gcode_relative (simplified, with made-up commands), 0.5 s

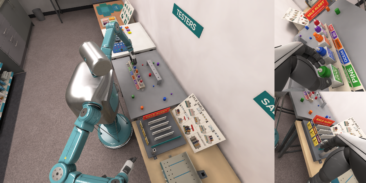R 280 -484 188, 0 0 -100, 51 86 0, 96, tips 15 -12 123, 21 106 124, 4 106 125. L 250 554 96, 0 0 -100, -60 80 0, 36, tips 15 -21 124, 24 -72 125, 6 -71 125. Base. Camera 355 -535 1114, -4 56 -83, 100 4 -2

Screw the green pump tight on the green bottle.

T2 G91 G1 X-0.6 Y0.0 Z0.7 A0.2 B0.2 C40.5 S35.6
